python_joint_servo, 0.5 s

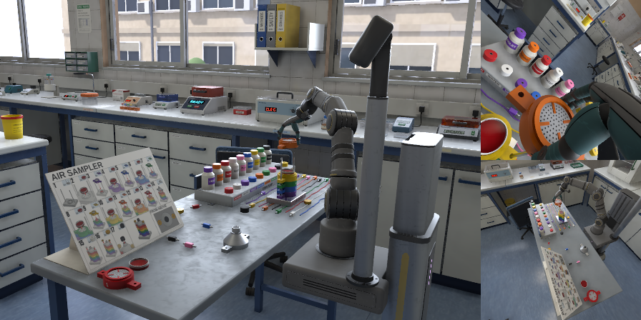R joints 68 20 17 67 23 69 -53, 406 -350 241, 0 -1 -100, 100 -7 1, 74, tips 13 -3 105, 18 84 105, 3 83 106. Torso joints 438. Base. Camera -348 1342 606, 49 -84 -24, -86 -51 1
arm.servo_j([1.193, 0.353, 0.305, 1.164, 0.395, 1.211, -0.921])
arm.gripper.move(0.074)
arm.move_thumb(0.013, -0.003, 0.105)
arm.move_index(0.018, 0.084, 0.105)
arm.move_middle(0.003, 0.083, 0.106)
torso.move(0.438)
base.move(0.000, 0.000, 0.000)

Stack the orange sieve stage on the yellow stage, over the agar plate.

arm.servo_j([1.193, 0.226, 0.332, 1.373, 0.446, 1.152, -0.977])
arm.gripper.move(0.059)
arm.move_thumb(0.014, 0.017, 0.105)
arm.move_index(0.017, 0.071, 0.107)
arm.move_middle(0.003, 0.078, 0.106)
